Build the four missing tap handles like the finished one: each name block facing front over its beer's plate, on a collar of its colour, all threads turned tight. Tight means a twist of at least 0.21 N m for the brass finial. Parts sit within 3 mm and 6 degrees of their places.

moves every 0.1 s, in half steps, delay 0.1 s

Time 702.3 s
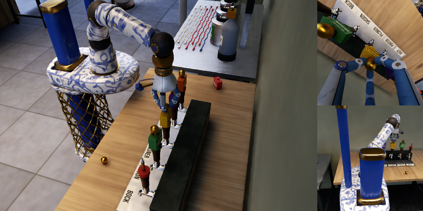C540 R501658433500600500514500599023t500482646i518510646m482510646e443591490

R502502501503570499500
R502500501503590499500
R502500501502600501500
R502500501500604500500i489497496m508494496
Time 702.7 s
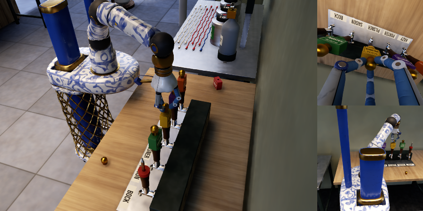C540 R501658433500600500559500581023t500482646i519509646m483510646e445590492

R502500501501606498500
R502500501501606498500
R504500502502604501500
R504502502502604501500
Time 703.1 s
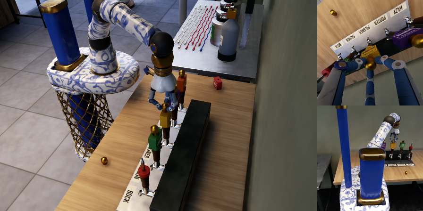C540 R501658433500600500599500513023t500482646i519509646m483510646e448589495

R504502500501604498500
R503500499501604498500
R503500499503606499500
R503502499501606498500
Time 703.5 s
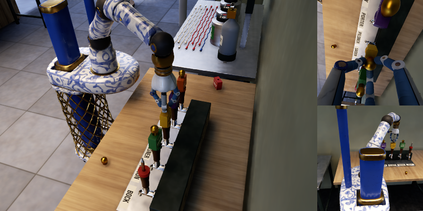C540 R501658433500600500579500438023t500481646i518509646m483509646e451588497

R503502499500604500500
R503500499500604500500
R504500497501606498500
R503502499501604498500
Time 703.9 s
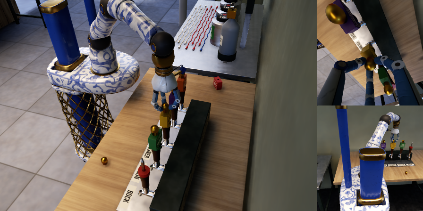C540 R501658433500600500510500400023t500481646i517509646m482509646e455588500

R503502499500604500500
R503502499502604501500
R501502498501604498500
R501500498501604498500
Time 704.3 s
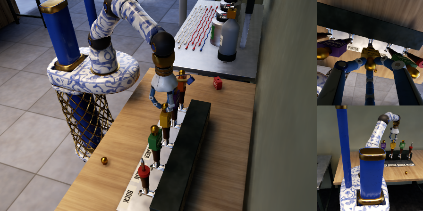C540 R501658433500600500435500424023t500482646i517510646m482510646e458588502

R501500498500604500500
R501502498502604501500
R500502500502604501500
R500502500500604500500
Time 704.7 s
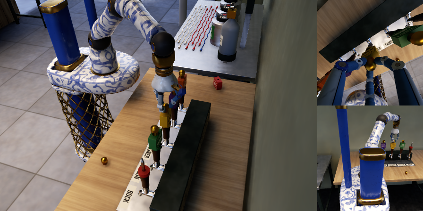C540 R501658433500600500400500494023t500482646i517510646m482510646e461589503

R500500500500596500500
R502500501501580498500
R502502501500556500500
R502502501500526500500
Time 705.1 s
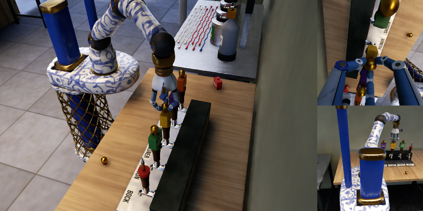C540 R501658433501600500424500565023t500482646i518510646m482510646e465589506

hold
hold
R500500500500500500500
hold
hold
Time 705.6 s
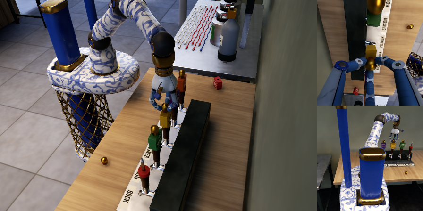C540 R501658433500600500429500570023t500482646i518510646m483510646e465589506

hold
R500498500
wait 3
R500500500
R502502501500498500500t500503499i495498498m504497498
R502502501500490500500t500499500i500500501m500500501
R502502501500466500500i501500500m499501500
R500502500500442500500t500498500i501501500m499501500
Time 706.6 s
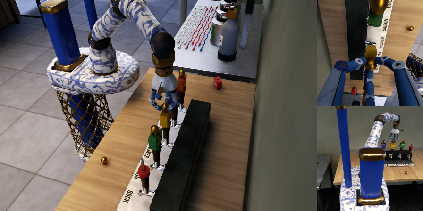C540 R501658433500600500424500565025t500481646i519511647m482510646e465589505

R500500500500420500500t500498499i502501499m498501499
R500498500498404499500t500497500m498502500
R498498499497398501500i502501500
R499498502497396501500i501500500m499501500
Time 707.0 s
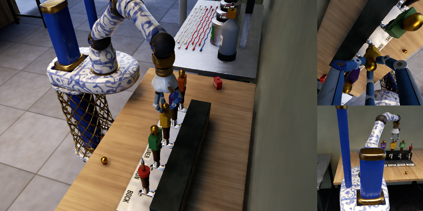C540 R502658433500600500400500506030t500479646i521512646m480512646e462589504

R500498500500396500500t500498500
R500500500500396500500t500498500
R498500499500398500500t500498500
R498498499498396499500
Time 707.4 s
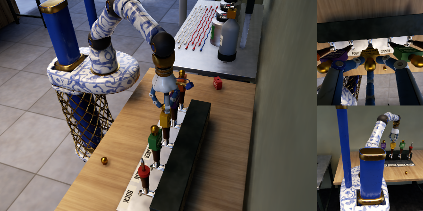C540 R502658433500600500426500432032t500476646i521512646m479512646e459588502

R500500500498396499500
R500500500499396502500i500501501m499500501
R500498500499396502500
R500498500498396499500
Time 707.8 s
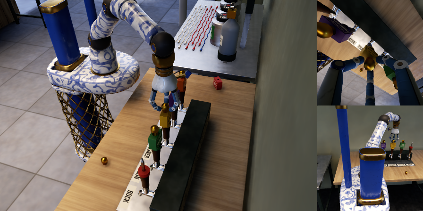C540 R502658433500600500497500400033t500476646i522512646m479513646e457588501

R498500499498396499500
R500500500500398500500
R502500501499398502500
R500498500497396501500e482502487
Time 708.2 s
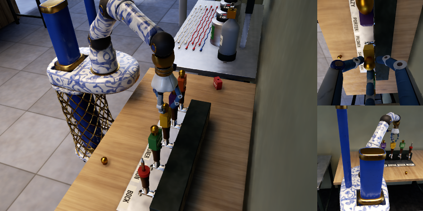C540 R502658433500600500569500428034t500476646i522513647m478513647e454588499

R499498502500396500500
R497500501500396500500
R500500500500396500500
R500498500497398501500
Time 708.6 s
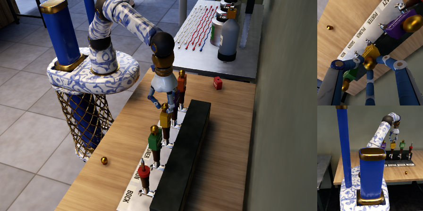C540 R502658433500600501599500510034t500476646i522513647m478513647e449589495

R498500499497398501500
R500498500500396500500
R500498500500396500500
R500500500498396499500t500502501i497498500m503498500
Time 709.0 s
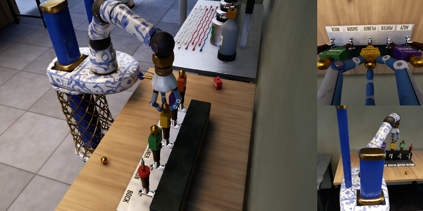C540 R502658433500600500570499572034t500476646i522513647m478513647e447589494

R500500500498396499500t500504501i495497500m505497500
R500500500497396501500i495497500m505497500
R500500500497396501500t500506500i495497500m505497500
R500498500500398500500t500506499i500499499m505497499
